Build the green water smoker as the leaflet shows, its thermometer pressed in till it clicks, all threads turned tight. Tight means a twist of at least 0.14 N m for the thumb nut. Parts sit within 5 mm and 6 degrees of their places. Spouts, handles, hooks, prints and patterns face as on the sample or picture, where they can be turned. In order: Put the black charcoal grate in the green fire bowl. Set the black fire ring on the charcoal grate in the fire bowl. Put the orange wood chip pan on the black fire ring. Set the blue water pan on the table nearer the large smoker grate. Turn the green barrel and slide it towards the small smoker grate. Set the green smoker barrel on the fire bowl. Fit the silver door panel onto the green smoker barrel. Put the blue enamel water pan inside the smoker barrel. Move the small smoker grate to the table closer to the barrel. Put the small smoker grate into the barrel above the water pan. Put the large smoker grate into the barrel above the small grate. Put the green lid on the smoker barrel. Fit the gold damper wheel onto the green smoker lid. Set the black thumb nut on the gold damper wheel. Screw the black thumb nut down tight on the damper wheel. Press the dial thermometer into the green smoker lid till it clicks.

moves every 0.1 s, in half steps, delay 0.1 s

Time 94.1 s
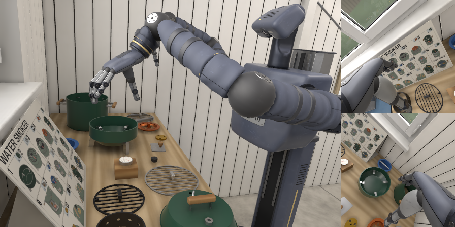C517 R474533539500600500409500458096t515488623i521606624m504606625r487607622l472604602e555510598 L467544420500600500591500542096t515512623i521394624m504394625r487393622l472396602e545526379

hold
R500496500 L500496500
R500486500e500486500 L500486500e500486500
R500472500e500470500 L500470500e500470500
R503458500e500460500 L501458498e500460500
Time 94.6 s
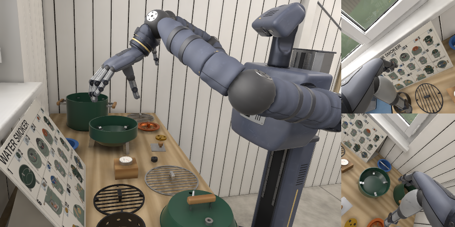C517 R473531539500600500409500458096t515488623i521606624m504606625r487607622l472604602e554508598 L467542420500600500591500542096t515512623i521394624m504394625r487393622l472396602e545525380

R503448500e498456499 L503450500e500454503
R500450500e498456499 L502450501e500454503
R500458500e500458500 L500456500e499458502
R500458500e500458500 L500458500e500458500
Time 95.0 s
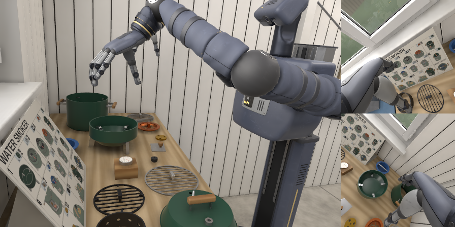C517 R474520539500600500409500458096t515488623i521606624m504606625r487607622l472604602e554497597 L467530420500600500591500542096t515512623i521394624m504394625r487393622l472396602e545513380

R500458500e500458500 L500458500e500458500
R501458498e500458500 L500460500e500458500
R501458498e500458500 L500460500e500460500
R500458500e500458500 L501458498e500458500
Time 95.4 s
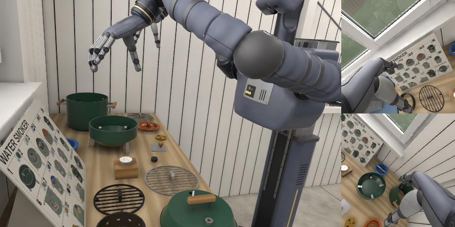C517 R474511539500600500409500458096t515488623i521606624m504606625r487607622l472604602e554490597 L467522420500600500591500542096t515512623i521394624m504394625r487393622l472396602e545506380

R500460500e500460500 L501460498e501460498
R500462500e500462500 L500462500e500462500
R500464500e500462500 L500464500e500464500
R500470500e502464501 L500470500e500466497
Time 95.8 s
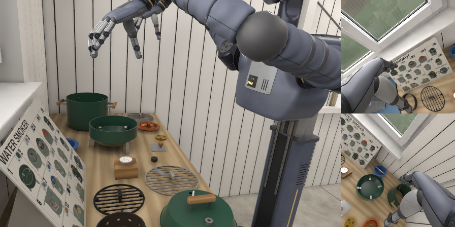C517 R474502539500600500409500458096t515488623i521606624m504606625r487607622l472604602e554479597 L467512420500600500591500542096t515512623i521394624m504394625r487393622l472396602e545495380

R501484498e500476503 L500482500e501478496
hold
hold
hold
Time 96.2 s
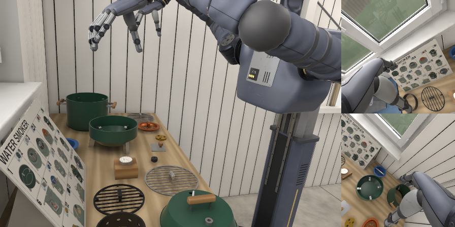C517 R474500539500600500409500458096t515488623i521606624m504606625r487607622l472604602e554476598 L467510420500600500591500542096t515512623i521394624m504394625r487393622l472396602e545492379

hold
hold
R500500500
R497508500501500498500
R492524501503502497500e487512503
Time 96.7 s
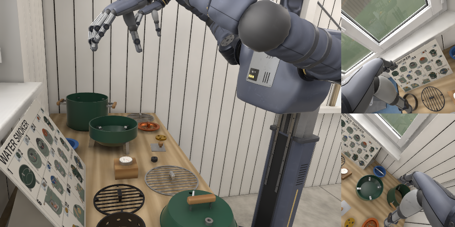C517 R474500539500600500409500458096t515488623i521606624m504606625r487607622l472604602e554476598 L467510420500600500591500542096t515512623i521394624m504394625r487393622l472396602e545492380

R487542500504502495500e476526507
R483560499507502495500e468536507 L500500500
R481576495508502494500e461544507
R480588489511502493500e452554505
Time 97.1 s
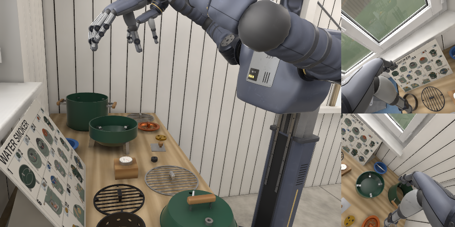C517 R471511539504600504409505460096t515488623i521606624m504606625r487607622l472604602e550481599 L467510420500600500591500542096t515512623i521394624m504394625r487393622l472396602e545492380

R480598481512500495500e445564501
R481606469511498496500e440578497
R484610456511498499500e438582490
R489610444510496503500e436584483
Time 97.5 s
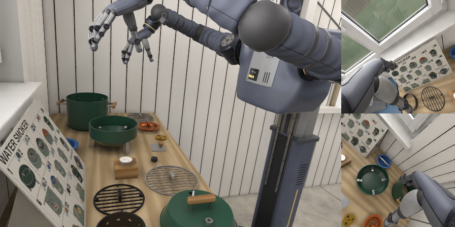C517 R467533534508599512409512460096t515488623i521606624m504606625r487607622l472604602e538495599 L467510420500600500591500542096t515512623i521394624m504394625r487393622l472396602e545492380

R495606431508494506500e439594473
R502596416505494509500e441598467
R509586404503494513500e442596455
R516572396497492516500e449594448
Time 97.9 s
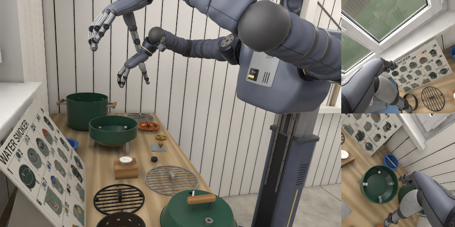C517 R466555518502598517410510457096t515488623i521606624m504606625r487607622l472604602e525515593 L467510420500600500591500542096t515512623i521394624m504394625r487393622l472396602e545492380

R523558390493490518500e457592442
R532542386489490520500
R537526386483492520500
R541512391481494520500
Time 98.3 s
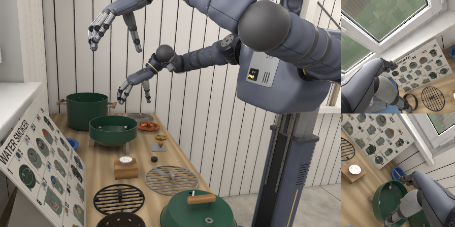C517 R471567494488599511413495451096t515488623i521606624m504606625r487607622l472604602e515535580 L467510420500600500591500542096t515512623i521394624m504394625r487393622l472396602e545492380

R541500399479494519500
R541490412479494516500
R541484425479496513500
R535484438480498509500e493532455
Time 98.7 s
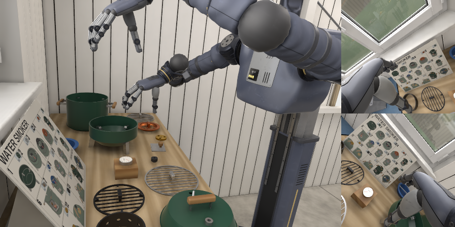C517 R480566472475597494417476450096t515488623i521606624m504606625r487607622l472604602e511550566 L467510420500600500591500542096t515512623i521394624m504394625r487393622l472396602e545492380

R528484453484498507500
R521486468488498505500
R512492482
R505498494497500500500
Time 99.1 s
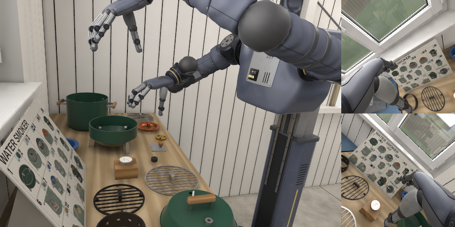C517 R486563462471594483419466452096t515488623i521606624m504606625r487607622l472604602e510557557 L467510420500600500591500542096t515512623i521394624m504394625r487393622l472396602e545492380

hold
R500500500 L500500500
hold
hold
Re515522491
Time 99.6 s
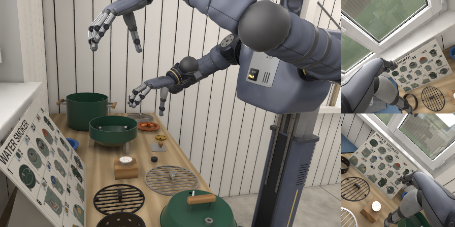C517 R486563462471594483419466453096t515488623i521606624m504606625r487607622l472604602e510557557 L467510420500600500591500542096t515512623i521394624m504394625r487393622l472396602e545492380

Re534548481
Re545562470
Re549562465
Re551560459
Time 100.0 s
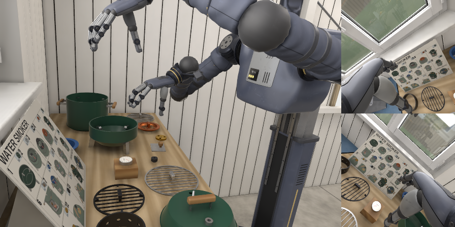C517 R486563462471594483419466453096t515488623i521606624m504606625r487607622l472604602e519569551 L467510420500600500591500542096t515512623i521394624m504394625r487393622l472396602e545492380

Re555558455
Re551548457
hold
Re509510492
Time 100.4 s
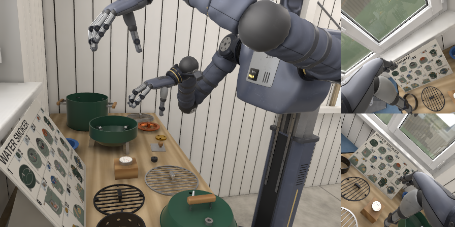C517 R486563462471594483419466453096t515488623i521606624m504606625r487607622l472604602e528578543 L467510420500600500591500542096t515512623i521394624m504394625r487393622l472396602e545492380

hold
hold
hold
L517512488499502504500
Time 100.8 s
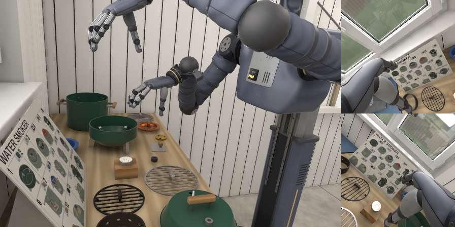C517 R486563462471594483419466453096t515488623i521606624m504606625r487607622l472604602e529579543 L467510420500600500591500542096t515512623i521394624m504394625r487393622l472396602e545492380

L536528475496502507500
L554546459497502510500
L568556449495504512500
L573562446497504510500
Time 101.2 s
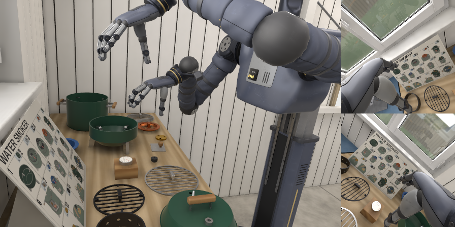C517 R486563462471594483419466453096t515488623i521606624m504606625r487607622l472604602e529578543 L477519412492600497591508540096t515512623i521394624m504394625r487393622l472396602e554501366

L572562448497504510500e575540425
Re498504499 L572560450495504509500e580538431
L573560449495502509500e586540439
L572562448495502509500
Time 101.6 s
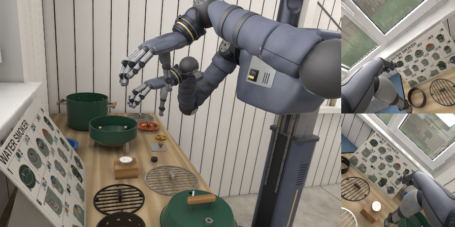C517 R486563462471594483419466453096t515488623i521606624m504606625r487607622l472604602e528579542 L491531402485599495591516537096t515512623i521394624m504394625r487393622l472396602e567508354

L572564448496504507500
L570564446498504509500
L570562446497504510500
L572562448495502509500
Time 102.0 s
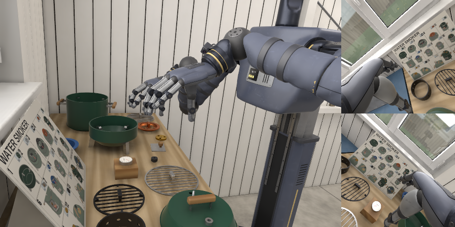C517 R486563462471594483419466453096t515488623i521606624m504606625r487607622l472604602e529578543 L506545390478597492591524535096t515512623i521394624m504394625r487393622l472396602e589516343

L569562448495502509500
L562558453497504510500
L556552458498504509500
L542540467498502506500
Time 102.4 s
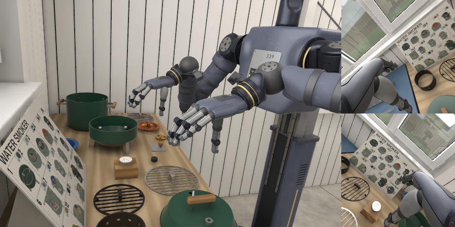C517 R486563462471594483419466453096t515488623i521606624m504606625r487607622l472604602e529578543 L520558380470595490590532531096t515512623i521394624m504394625r487393622l472396602e616520339

L528528479497500503500
L513514490499500502500
hold
L500500500
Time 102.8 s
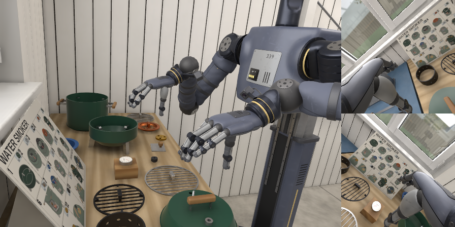C517 R486563462471594483419466453096t515488623i521606624m504606625r487607622l472604602e529578543 L526563376467594489589534530096t515512623i521394624m504394625r487393622l472396602e628519340

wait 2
B500500497
B500500491
B500500484
B500500477
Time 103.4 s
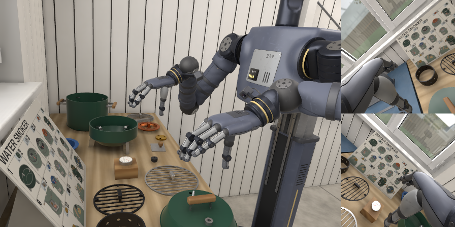C517 R486563463470594483418466454096t515488623i521606624m504606625r487607622l472604602e529578543 L525563376467594489589534530096t515512623i521394624m504394625r487393622l472396602e627519340

R500500503 L499500502 B500500471
B500500465
B500500459
L499500502 B500500453
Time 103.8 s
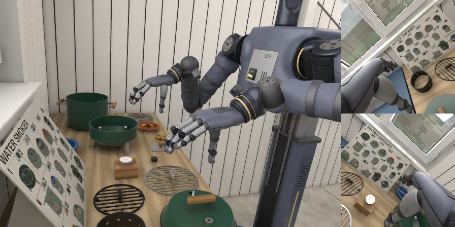C517 R485563476469594486414466462096t515488623i521606624m504606625r487607622l472604602e538578552 L515563385467594493592534521096t515512623i521394624m504394625r487393622l472396602e610519338

B500500448
R500500503 B500500444
B500500439
B500500434
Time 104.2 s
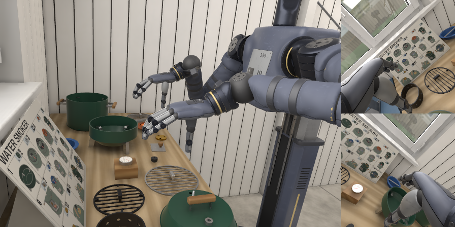C517 R486563493467594491410466474096t515488623i521606624m504606625r487607622l472604602e547578560 L502563399466594497594534508096t515512623i521394624m504394625r487393622l472396602e593519339

B500500430
B500500427
B500500424
B500500421
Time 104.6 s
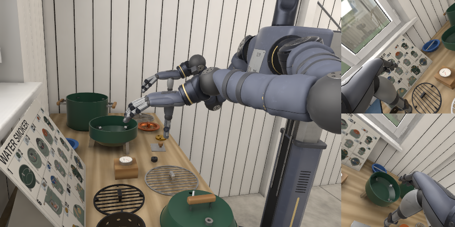C517 R491563518466594498406466494096t515488623i521606624m504606625r487607622l472604602e566578571 L488563423466594504593534488096t515512623i521394624m504394625r487393622l472396602e564519345

B500500419
L500500503 B500500417
B500500416
B500500415
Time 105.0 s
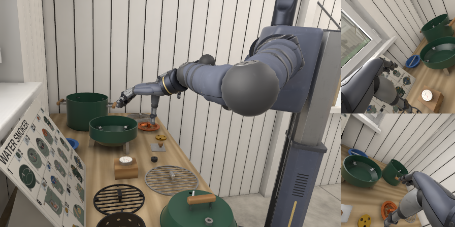C517 R504563545466594506407466517096t515488623i521606624m504606625r487607622l472604602e589578579 L478563454468594513587534466096t515512623i521394624m504394625r487393622l472396602e532519360

B500500415
R502498501 B500500416
B500500417
B500500418
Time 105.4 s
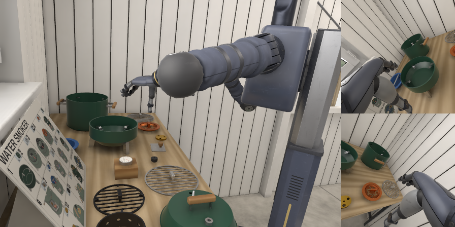C517 R524563569469594514415466540096t515488623i521606624m504606625r487607622l472604602e615578580 L476563488472594520576534444096t515512623i521394624m504394625r487393622l472396602e504519383

R500500500 B500500419
B500500421
B500500425
B500500428
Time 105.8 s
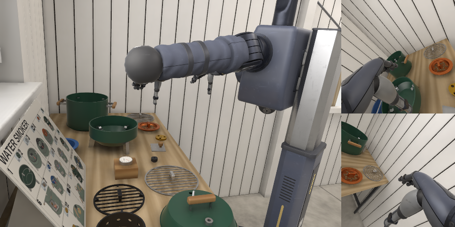C517 R552563589474594522429466561096t515488623i521606624m504606625r487607622l472604602e645578573 L483563523479594527558534426096t515512623i521394624m504394625r487393622l472396602e480519418

L500498497 B500500432
B500500436
R498500499 B500500441
B500500446
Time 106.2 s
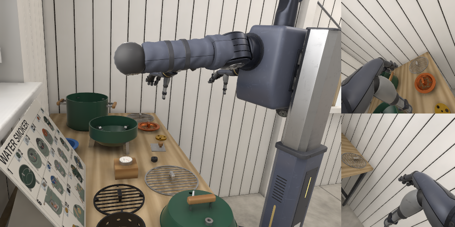C517 R573563597478594526441466573096t515488623i521606624m504606625r487607622l472604602e659578566 L493563545484594530543534417096t515512623i521394624m504394625r487393622l472396602e473519438

B500500451
B500500456
B500500462
B500500468
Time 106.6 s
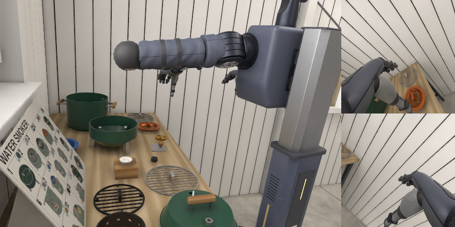C517 R591563601483594529453466581096t515488623i521606624m504606625r487607622l472604602e671578557 L504563561489594532530534411096t515512623i521394624m504394625r487393622l472396602e468519459

L498500499 B500500474
R498500499 B500500480
B500500487
L498500499 B500500494
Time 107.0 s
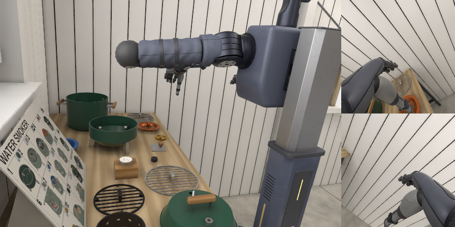C517 R601563602485594531460466585096t515488623i521606624m504606625r487607622l472604602e678578552 L511563570492594533523534409096t515512623i521394624m504394625r487393622l472396602e467519471

B505500499
B516500501
B531500501
B545500501
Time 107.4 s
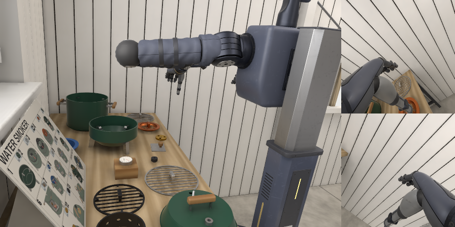C517 R602562603485594531461465585096t515488623i521606624m504606625r487607622l472604602e677578554 L512562572492594534522535409096t515512623i521394624m504394625r487393622l472396602e466519475

B553500501
R496504507 L498504506 B556500501
B553500501
B545500501
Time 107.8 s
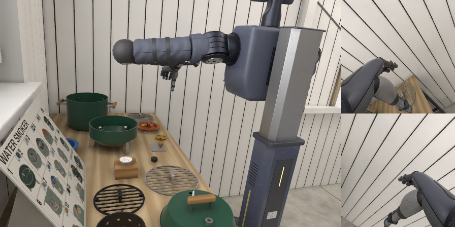C517 R594563625486594531461466585096t515488623i521606624m504606625r487607622l472604602e670578574 L504563594492594533522534409096t515512623i521394624m504394625r487393622l472396602e459519495

B532500501
B517500501
B504500503
B500500508
